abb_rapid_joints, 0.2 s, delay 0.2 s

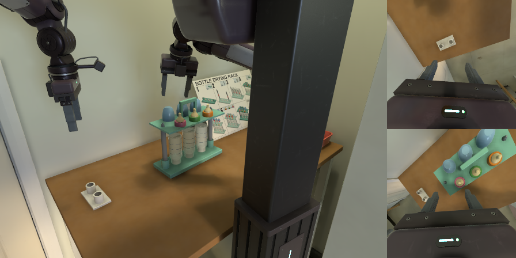R joints 0 7 -50 122 -18 -105 87, 320 45 320, 25 7 -97, -31 -94 -14, 65. L joints 93 91 -117 126 -70 -14 18, 298 361 293, 0 0 -100, -97 26 0, 69. Torso joints 944. Base. Camera -421 394 556, 79 -45 -41, -50 -87 -1
T_ROB_R: MoveAbsJ [-0.4,6.7,-50.0,121.6,-18.3,-104.7,87.0], vmax, fine, tool0;
T_ROB_R: g_MoveTo 65.5;
T_ROB_L: MoveAbsJ [92.8,90.6,-117.4,126.4,-69.7,-14.4,18.3], vmax, fine, tool0;
T_ROB_L: g_MoveTo 69.4;
Set_torso [943.7];
Set_base [0.0,0.0,0.0];

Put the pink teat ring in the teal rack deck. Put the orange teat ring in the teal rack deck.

T_ROB_R: MoveAbsJ [0.5,8.5,-53.1,129.3,-20.3,-100.6,86.2], vmax, fine, tool0;
T_ROB_R: g_MoveTo 69.5;
Set_base [-0.2,0.2,0.0];
